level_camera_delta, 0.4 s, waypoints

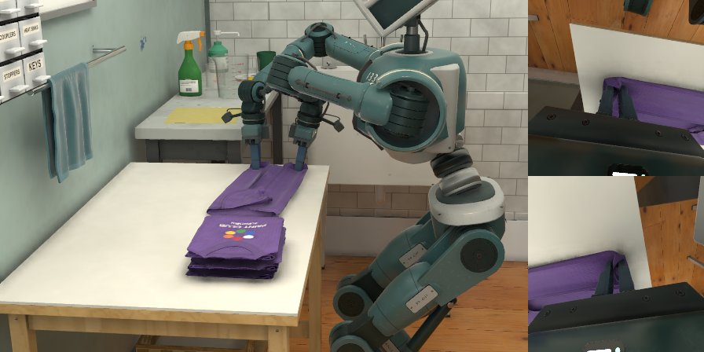R -35 630 2198, 4 100 -2, 23 1 97, 11. L 85 629 2171, -21 98 4, -23 -1 -97, 11. Base. Camera 1406, -1 29 96, 100 2 0

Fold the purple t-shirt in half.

R501504502500501499495 L500504501500500499495 B499500500
